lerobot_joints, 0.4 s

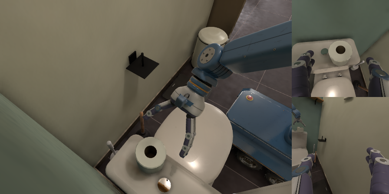R joints 98 41 70 78 -87 -83, 594 -329 901, 52 85 -5, 82 -48 31, 126, tips 0 -75 146, 12 74 147, -12 74 147. L joints 135 78 91 43 58 36, 398 730 826, 5 72 -69, 100 -8 -1, 126, tips 0 75 145, 12 -74 147, -12 -74 147. Torso joints 730. Camera 304 903 1287, 39 -41 -82, -74 -67 -2
{"right_j1.pos": 97.8, "right_j2.pos": 41.4, "right_j3.pos": 70.2, "right_j4.pos": 78.0, "right_j5.pos": -87.3, "right_j6.pos": -83.0, "right_grip.pos": 100, "right_thumb_x.pos": 0.0, "right_thumb_y.pos": -74.9, "right_thumb_z.pos": 145.6, "right_index_x.pos": 11.5, "right_index_y.pos": 73.6, "right_index_z.pos": 146.7, "right_middle_x.pos": -11.5, "right_middle_y.pos": 73.6, "right_middle_z.pos": 146.7, "left_j1.pos": 134.7, "left_j2.pos": 77.8, "left_j3.pos": 91.4, "left_j4.pos": 43.1, "left_j5.pos": 58.5, "left_j6.pos": 35.9, "left_grip.pos": 100, "left_thumb_x.pos": 0.0, "left_thumb_y.pos": 75.1, "left_thumb_z.pos": 145.4, "left_index_x.pos": 11.5, "left_index_y.pos": -74.1, "left_index_z.pos": 146.5, "left_middle_x.pos": -11.5, "left_middle_y.pos": -74.1, "left_middle_z.pos": 146.5, "t1.pos": 730.2}

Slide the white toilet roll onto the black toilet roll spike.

{"right_j1.pos": 97.7, "right_j2.pos": 41.4, "right_j3.pos": 70.1, "right_j4.pos": 78.1, "right_j5.pos": -87.3, "right_j6.pos": -83.0, "right_grip.pos": 100, "right_thumb_x.pos": 0.0, "right_thumb_y.pos": -74.9, "right_thumb_z.pos": 145.6, "right_index_x.pos": 11.5, "right_index_y.pos": 73.6, "right_index_z.pos": 146.8, "right_middle_x.pos": -11.5, "right_middle_y.pos": 73.6, "right_middle_z.pos": 146.8, "left_j1.pos": 131.5, "left_j2.pos": 75.6, "left_j3.pos": 90.2, "left_j4.pos": 44.0, "left_j5.pos": 56.0, "left_j6.pos": 38.2, "left_grip.pos": 100, "left_thumb_x.pos": 0.0, "left_thumb_y.pos": 75.2, "left_thumb_z.pos": 145.4, "left_index_x.pos": 11.5, "left_index_y.pos": -74.1, "left_index_z.pos": 146.5, "left_middle_x.pos": -11.5, "left_middle_y.pos": -74.1, "left_middle_z.pos": 146.5, "t1.pos": 730.3}
